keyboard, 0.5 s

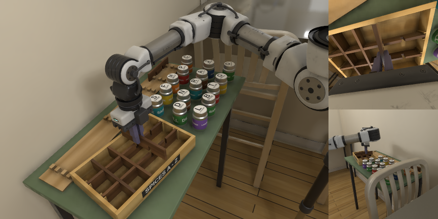R -110 506 510, 4 100 -3, 64 0 77, 7. Base. Camera 585, -4 62 78, 100 7 0

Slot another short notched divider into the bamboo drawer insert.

> f6 w1 i1 j1 x7
